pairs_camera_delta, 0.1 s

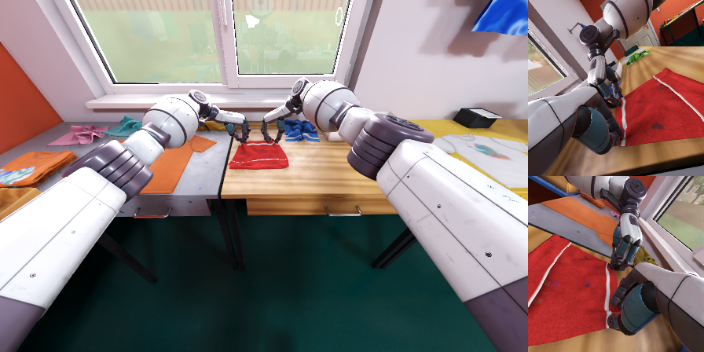R 41 -180 859, -3 75 66, -95 -22 22, 19, tips 21 37 154, 30 76 155, 6 75 155. L -100 -176 853, 29 66 70, -93 37 3, 0, tips 15 -50 151, 27 -60 154, 5 -61 153. Base. Head 0 42. Camera 1221, 0 -74 -67

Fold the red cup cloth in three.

R: position x=-4 y=+2 z=+4 rotation rx=+0.0 ry=-0.2 rz=+0.2 grip=-10 thumb thumb_x=+1 thumb_y=+6 thumb_z=+0 index index_x=+0 index_y=-5 index_z=+0 middle middle_x=+0 middle_y=-5 middle_z=+0 | L: position x=+0 y=+1 z=+2 rotation rx=-0.1 ry=+0.1 rz=+0.0 thumb thumb_x=+8 thumb_y=-20 thumb_z=-7 index index_x=+2 index_y=+14 index_z=-6 middle middle_x=+1 middle_y=+6 middle_z=-3 | base forward=+0 left=+0 turn_left=+0.0
